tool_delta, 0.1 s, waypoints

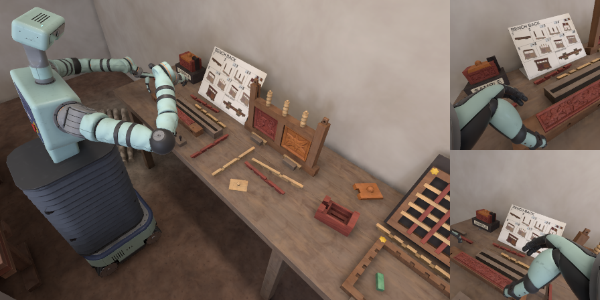R -227 694 1070, -32 87 38, 76 0 65, 66, tips 13 0 105, 20 79 105, 5 79 105. L -412 905 1375, 33 87 -38, -76 0 -65, 67, tips 13 0 104, 20 -79 105, 6 -79 105. Base. Camera 1001, 0 72 69, 100 0 0

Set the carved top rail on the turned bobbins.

R495502500500500500499t500500500i500500500m500500500 L504498502500500500499i500498500m500501500
